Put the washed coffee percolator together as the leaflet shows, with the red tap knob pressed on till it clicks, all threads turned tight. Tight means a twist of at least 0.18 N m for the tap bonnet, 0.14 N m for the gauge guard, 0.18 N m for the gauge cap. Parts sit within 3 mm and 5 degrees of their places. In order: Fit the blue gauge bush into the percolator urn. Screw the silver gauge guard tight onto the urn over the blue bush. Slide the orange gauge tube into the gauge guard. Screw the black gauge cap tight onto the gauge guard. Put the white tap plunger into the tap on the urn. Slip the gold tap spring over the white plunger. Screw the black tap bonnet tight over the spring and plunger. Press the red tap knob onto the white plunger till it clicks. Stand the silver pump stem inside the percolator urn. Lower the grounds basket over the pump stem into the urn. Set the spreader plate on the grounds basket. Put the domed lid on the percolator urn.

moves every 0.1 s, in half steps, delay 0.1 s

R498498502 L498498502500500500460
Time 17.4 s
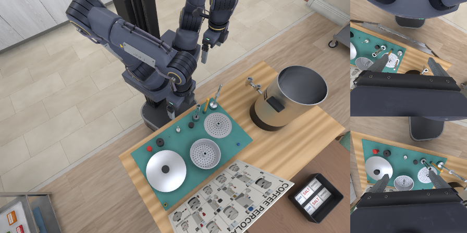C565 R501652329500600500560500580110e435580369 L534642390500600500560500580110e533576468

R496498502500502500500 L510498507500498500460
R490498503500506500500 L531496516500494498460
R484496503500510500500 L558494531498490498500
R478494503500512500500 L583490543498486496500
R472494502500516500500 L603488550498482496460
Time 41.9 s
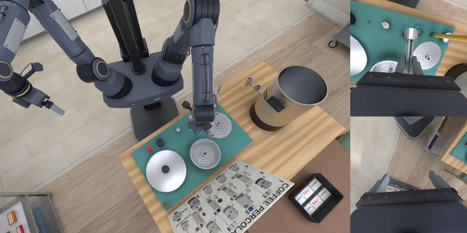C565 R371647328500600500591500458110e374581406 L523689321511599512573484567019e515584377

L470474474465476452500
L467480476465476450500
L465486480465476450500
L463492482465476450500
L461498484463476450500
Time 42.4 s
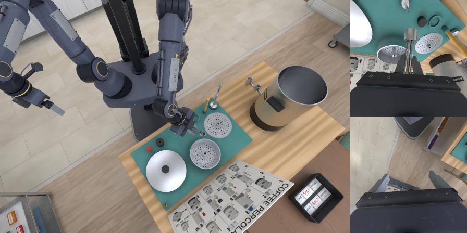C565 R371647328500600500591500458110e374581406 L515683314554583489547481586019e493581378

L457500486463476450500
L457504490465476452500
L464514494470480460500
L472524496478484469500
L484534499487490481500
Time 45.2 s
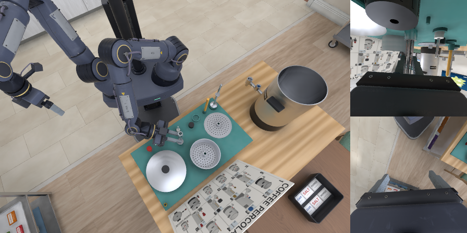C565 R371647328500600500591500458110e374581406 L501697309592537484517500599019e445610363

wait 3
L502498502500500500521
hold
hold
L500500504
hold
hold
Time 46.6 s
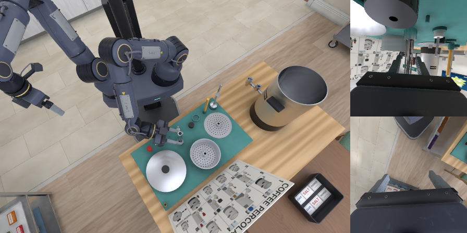C565 R371647328500600500591500458110e374581406 L501695309591538485517499599040e446609363

L502424502498498502500
L502426506493486516500
L502434508488472535500
L504448506483462547500
L502462506479458555500
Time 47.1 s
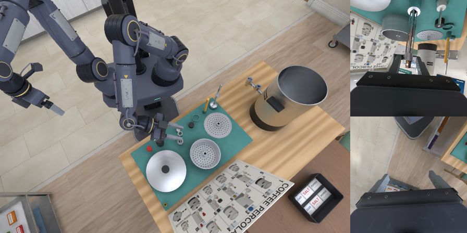C565 R371647328500600500591500458110e374581406 L501676310587549492506506600040e458594372

L500476506479456557500
L498482506480454561500
L496490504480454561500
L494496502479454559500
L494500500479454557500
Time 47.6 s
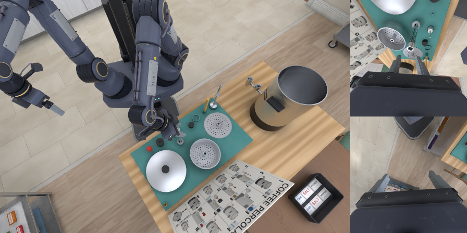C565 R371647328500600500591500458110e374581406 L501670311548588507459515590040e481583376

L494504498479456557500
L496504498483466545500
L498502498488476533500
L498500502493488518500
L500498502498496506500
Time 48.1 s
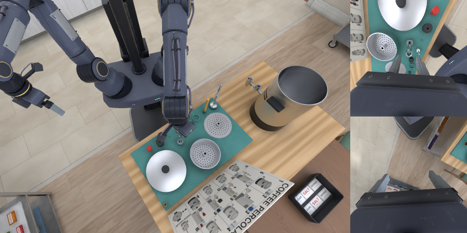C565 R371647328500600500591500458110e374581406 L499670310503600501426501568040e497580381

hold
L500500502
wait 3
L500500504
hold
hold
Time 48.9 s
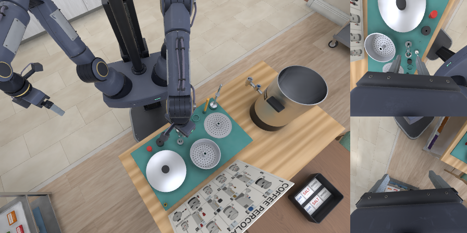C565 R371647328500600500591500458110e374581406 L499671310500600500425500566040e498580382

hold
L500516502
L500532500
L500536500
L500534502
L500532502
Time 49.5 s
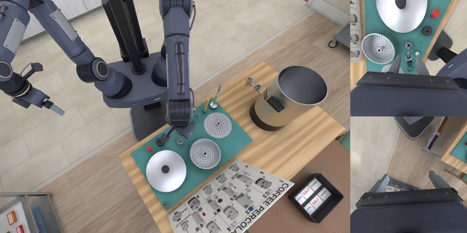C565 R371647328500600500591500458110e374581406 L499676310500600501425500566040e498581379

L500526502498500500500
L500514502
L500504504
hold
hold
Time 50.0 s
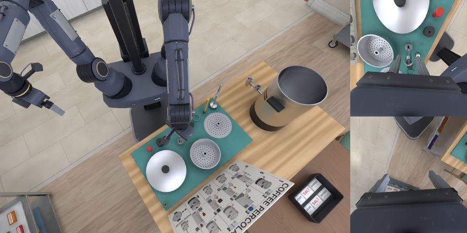C565 R371647328500600500591500458110e374581406 L499682310500600500425500567040e497582377

hold
hold
L500498502
L500496500
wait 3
L502500502500500500460
hold
hold
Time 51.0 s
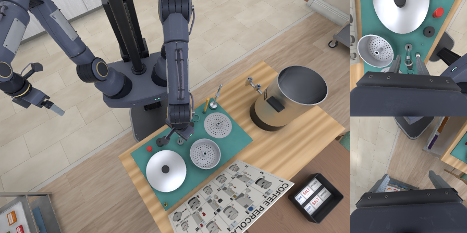C565 R371647328500600500591500458110e374581406 L499682310500600500425500567040e497582377

hold
hold
hold
hold
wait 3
L500478502
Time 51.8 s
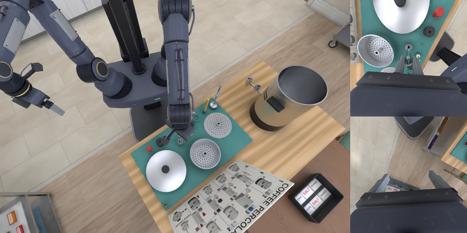C565 R371647328500600500591500458110e374581406 L499682310500600500425500567020e497582376

L500454502
L502422504
L508404508500498500500
L536404526500490500500
L567420548500480500500
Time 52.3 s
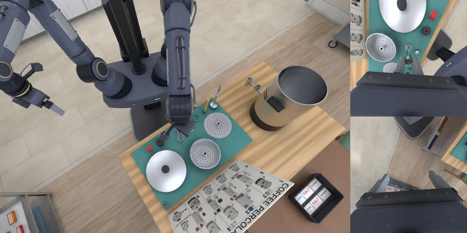C565 R371647328500600500591500458110e374581406 L500667310500600500425500566020e499579383

L592446567500474500500
L607468576500470500500
L611480580502468500500
L611482580502466500500
L611482578500466500500
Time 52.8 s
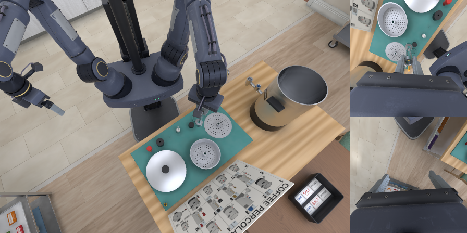C565 R371647328500600500591500458110e374581406 L524653327500600500411500546020e512577402

L609482578500468500500
L611480580500468500500
L609480578500468498500
L611480578502468498500
L609480576502468500500
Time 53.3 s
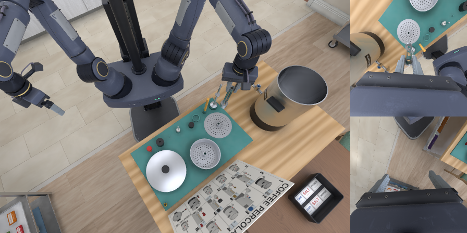C565 R371647328500600500591500458110e374581406 L555648348500600499401500516020e522580419

L611480578500468500500
L609480578500468498500
L609480576502468498500
L607484574502468500500
L594508565500472498500
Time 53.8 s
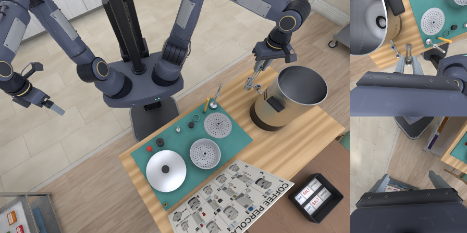C565 R371646329500600500591500458110e374581406 L585643369499600500401499485020e521579414

L577532554500478498500
L546542533500488498500
L519542515
L500524502500498498500
hold
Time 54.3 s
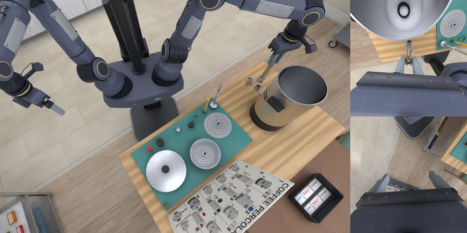C565 R371647328500600500591500458110e374581406 L602650381500600500405500469020e526582398

L498498500500500500500
hold
hold
hold
hold
L496498500
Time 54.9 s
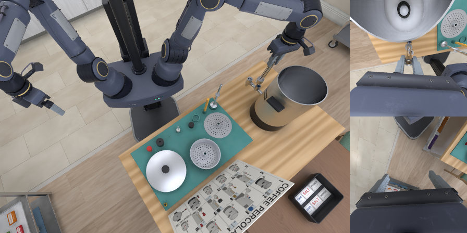C565 R371647328500600500591500458110e374581406 L602652381500600500405500469020e526582397

hold
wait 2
L498500500
L500502496
L502502494
L502502494
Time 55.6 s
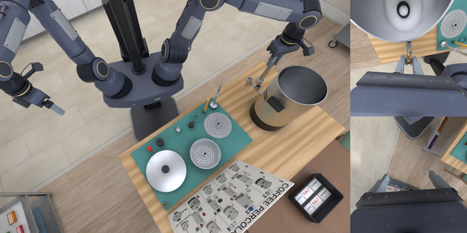C565 R371647328500600500591500458110e374581406 L601652380500600500405500469020e526582397

L502502494
L502504492
L502504492
L502502494
L500502496
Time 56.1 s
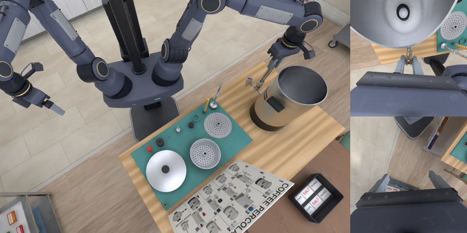C565 R371647328500600500591500458110e374581406 L602653378500600500405500469020e527583395

L500506500
L498508502
L498508502
L498508500
L498508500
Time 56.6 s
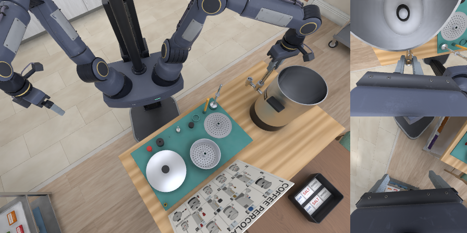C565 R371647328500600500591500458110e374581406 L603655377500600500405500469020e527583394

L498508502
L498508502
L498506502
hold
L500498502
